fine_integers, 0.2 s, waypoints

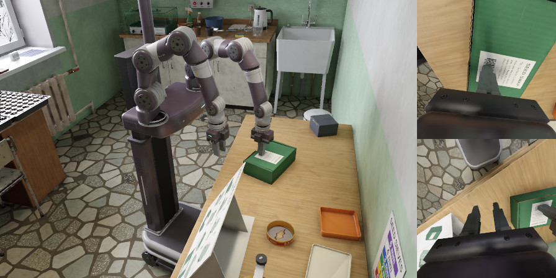R 330 -107 172, 1 9 -100, 17 98 9, 30. L 451 83 83, 1 0 -100, 99 -16 1, 0. Base. Camera 891 -1124 947, -44 73 -52, 87 49 -5
33016,-10703,17208,2729,31246,1350,3032,45142,8329,8297,23913,20261,143,0,0,0,0

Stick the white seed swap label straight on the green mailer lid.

33098,-10703,17197,2731,31255,1349,3032,45137,8422,8583,23942,20304,129,5,3,-4,-2
